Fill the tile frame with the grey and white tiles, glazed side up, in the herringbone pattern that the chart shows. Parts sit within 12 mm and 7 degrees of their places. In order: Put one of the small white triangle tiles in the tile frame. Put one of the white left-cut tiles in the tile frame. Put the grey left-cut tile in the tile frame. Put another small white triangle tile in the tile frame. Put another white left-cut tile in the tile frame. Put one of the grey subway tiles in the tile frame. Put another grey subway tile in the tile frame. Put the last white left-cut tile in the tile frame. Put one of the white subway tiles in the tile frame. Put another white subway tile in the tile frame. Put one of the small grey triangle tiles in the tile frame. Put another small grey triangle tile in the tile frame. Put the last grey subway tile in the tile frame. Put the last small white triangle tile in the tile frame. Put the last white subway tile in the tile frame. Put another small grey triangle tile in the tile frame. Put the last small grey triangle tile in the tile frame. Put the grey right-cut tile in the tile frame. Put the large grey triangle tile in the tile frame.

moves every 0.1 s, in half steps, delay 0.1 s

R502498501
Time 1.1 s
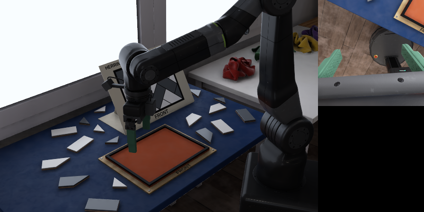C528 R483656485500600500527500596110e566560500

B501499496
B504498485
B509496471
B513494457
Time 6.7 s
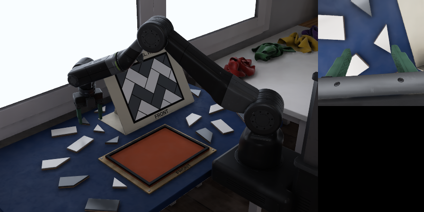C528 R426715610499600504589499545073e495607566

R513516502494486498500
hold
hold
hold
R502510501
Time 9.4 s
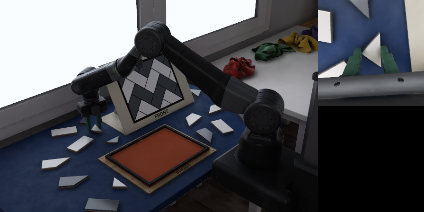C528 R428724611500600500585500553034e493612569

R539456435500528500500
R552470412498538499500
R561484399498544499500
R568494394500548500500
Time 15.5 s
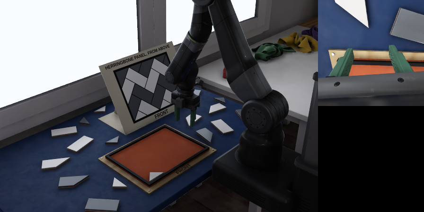C528 R523717612499600499579500438064e538574577

R534508586503496499500
R523506562
R516504537
R509502516501498498500
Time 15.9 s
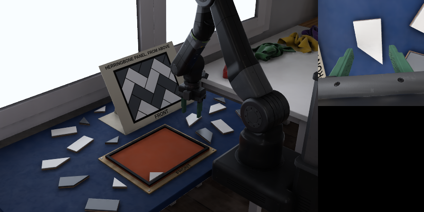C528 R530719631500600499580500440064e542578589

hold
hold
hold
hold
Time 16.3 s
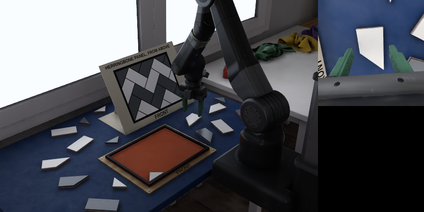C528 R531719633500600500581499441064e542579591

R499498497
hold
R499498497
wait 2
R502510497
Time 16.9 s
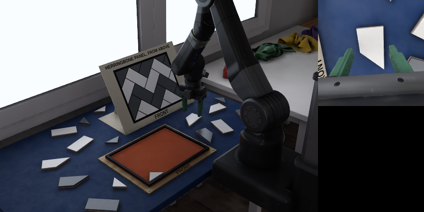C528 R531719633500600500581500441064e542579590

R502520497
R502524497
R502524497
R501516498
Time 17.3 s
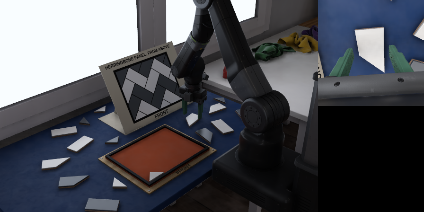C528 R531723633500600500581499441064e540581593

R501506498500502500481
hold
R501500498
hold
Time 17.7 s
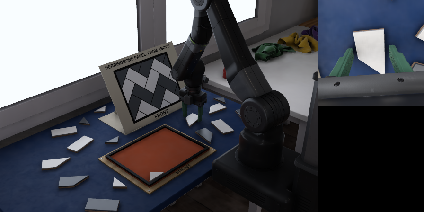C528 R531725632500600500580499440064e539583594

hold
hold
R501498498502500501494
R501490498
R499478494500496500500
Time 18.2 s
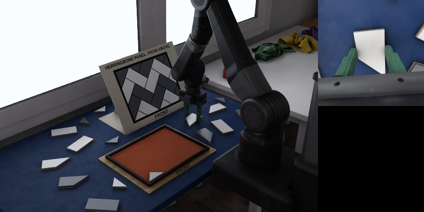C528 R531725632500600500580500440050e539583594

R494462481500488500500
R488452465500476500500
R478460439500460500500
R471474418500446500500
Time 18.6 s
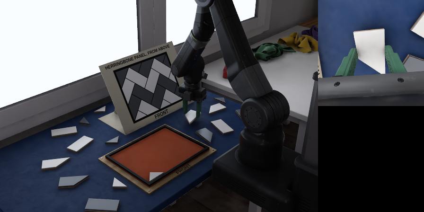C528 R530718629500600500586500448050e542577587

R468486405500438500500
R465494401498432499500
R463498398497430501500
R463500398499432502500
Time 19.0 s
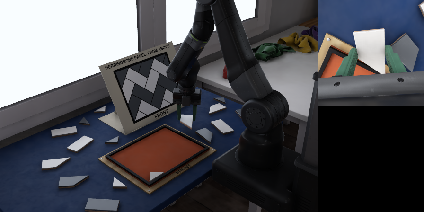C528 R523715609501600501600499492050e539572574

R463498398499432502500
R463498398498430499500
R463500398498430499500
R463500398499430502500
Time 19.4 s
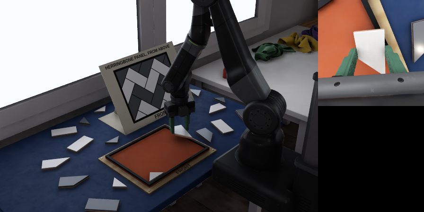C528 R514715587501600500590499543050e534570559

R463500398499430502500
R463502398497430501500
R463508398497430501500
R464512400499432502500
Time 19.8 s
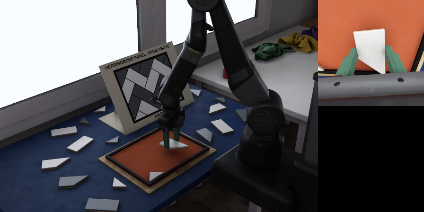C528 R506715565500600501556499583050e530570544

R467512410500438500500
R472512423498448499500
R481510446497464501500
R488504468499478502500
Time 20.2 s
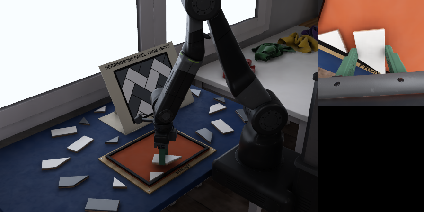C528 R499718545501600501512499599050e526572531

R496500485499488502500
hold
R500500500
hold
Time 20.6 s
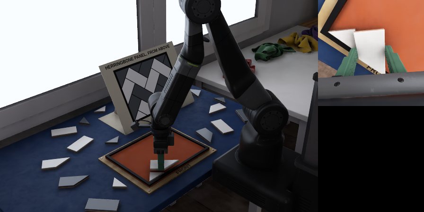C528 R497718540500600500501500600050e525572528

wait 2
R502498504
hold
R502500504
hold
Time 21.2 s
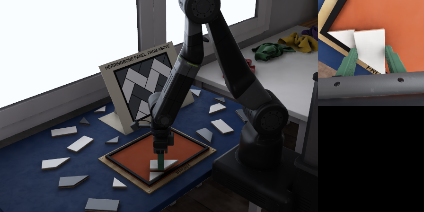C528 R497719541500600500501500600050e525573528

hold
hold
R502500501
R502504501
R502508501500502500500
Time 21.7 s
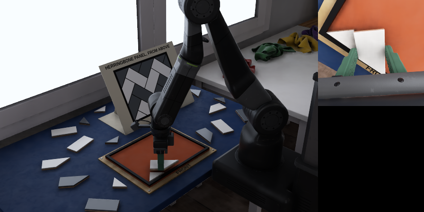C528 R497719541500600500501500600050e525573528

R502510501
R503508499
R503504499
R503502499500500500510
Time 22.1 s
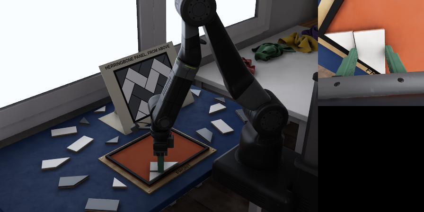C528 R497721541500600500502500600050e523574528

R503502499500500500508
hold
hold
hold
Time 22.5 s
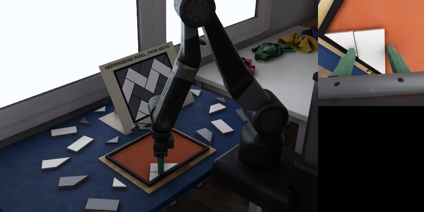C528 R497722540500600500502500600058e522575528

hold
hold
R502498501
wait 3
R502496501
R497490501500500500506
R482482498500498500500
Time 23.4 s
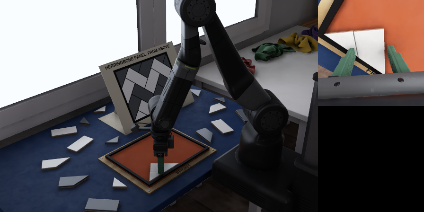C528 R497721541500600500502500600058e522574528

R463478494
R436480488500498500500
R414486485500496500500
R398494484500494500500
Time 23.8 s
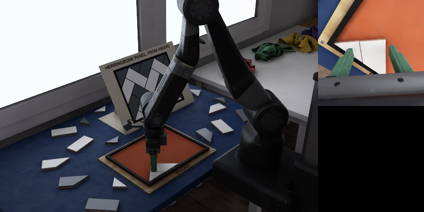C528 R488717539500600500501500600064e523574528

R390498481500494500500
R388500480500496500500
R388500480499496502500
R389500482499494502500
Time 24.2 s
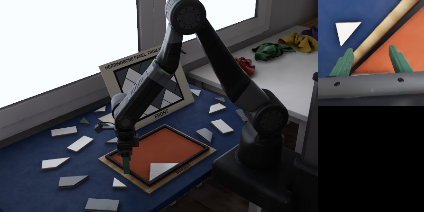C528 R464717535501600500497500600064e514581526

R389502482
R388504480500496500500
R391506479499494502500
R400508483501494503500
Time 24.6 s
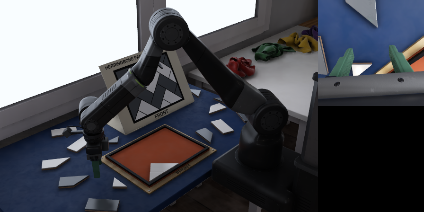C528 R439717530501600500493500600064e503592524

R415508486
R442504489499498502500
R466502494499498502500
R487500498
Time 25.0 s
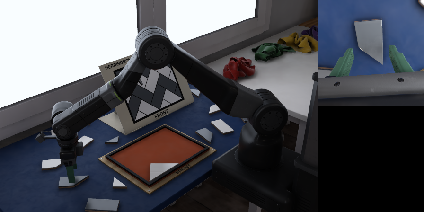C528 R420719527501600500490500600064e494603523

hold
R503498499
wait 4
R503496499
hold
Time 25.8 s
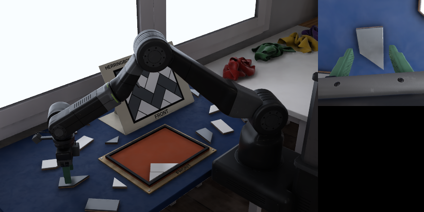C528 R418720527500600500490500599064e493605522

hold
hold
R503508499
R504520501
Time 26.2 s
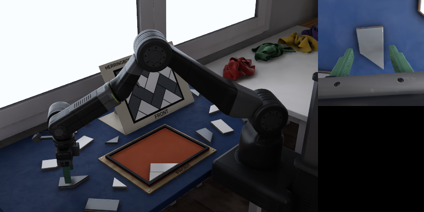C528 R418720527500600500490500599064e493605522

R503526499500502500500
R503522499
R503514499
R502506501500500500481
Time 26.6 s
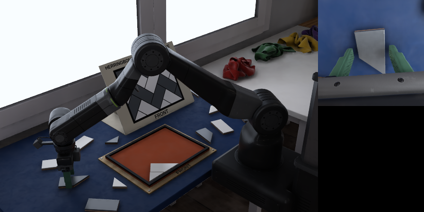C528 R419725527500600500491500600064e491608522

hold
hold
hold
hold
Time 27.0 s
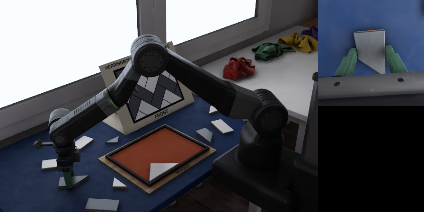C528 R418726527500600500491500600050e490608522

R503498499
R503496499
R504488501500500500494
R507478500500502500500
R518462502500512500500
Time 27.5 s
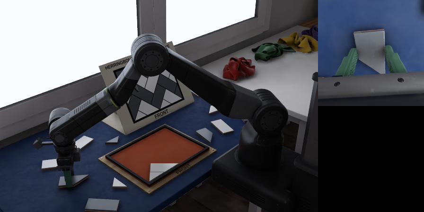C528 R419724527501600500491500600050e491608522

R533452505500524500500
R554456510500540500500
R573470513500554500500
R584484516500562500500
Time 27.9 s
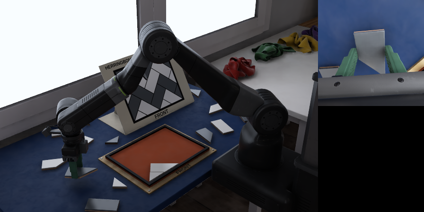C528 R427716528500600500515500599050e497599523

R590494517500568500500
R592498517500570500500
R592498517500570500500
R591500516501570498500
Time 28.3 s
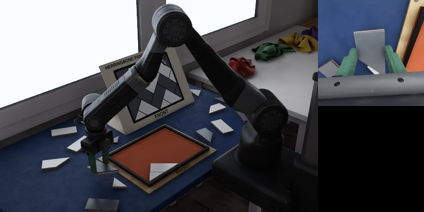C528 R447715532500600500562500579050e507587525

R591502516501570498500
R591506516500570500500
R591510516500568500500
R584512516500562500500
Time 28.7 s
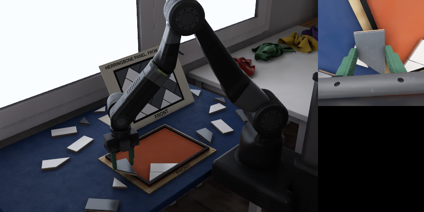C528 R467716535500600500593500536050e515580526

R570510514500554500500
R549506509500538500500
R530504506500522500500
R515502503501510498500
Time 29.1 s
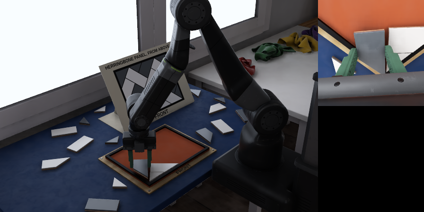C528 R480718538500600500600500502050e519577527

hold
hold
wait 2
R502502501
R502506501
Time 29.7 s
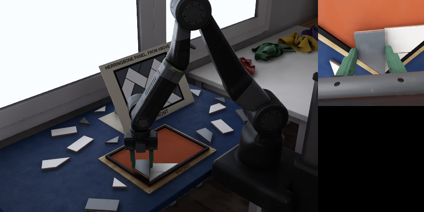C528 R481719538500600501600500499050e519577527

R502510501
R502510501499500502500
R503506499
R505504496500500500510
